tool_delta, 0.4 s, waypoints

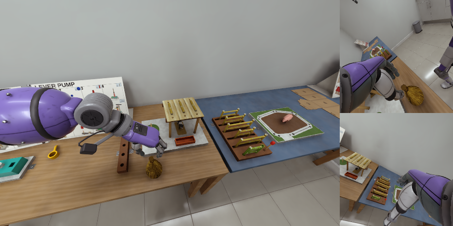R 401 79 119, 0 100 0, 0 0 100, 96, tips 15 -12 123, 21 106 124, 4 106 125, -13 107 122. L -69 378 183, 1 100 0, -100 1 -2, 41, tips 15 -19 124, 24 -75 125, 6 -75 125, -10 -40 66. Base. Head 0 45. Camera 550, 0 70 71, 100 0 0

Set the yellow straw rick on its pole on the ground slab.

R500500500 L501501508500500500496t500497500i500503500m500503500r500499500 B500500500
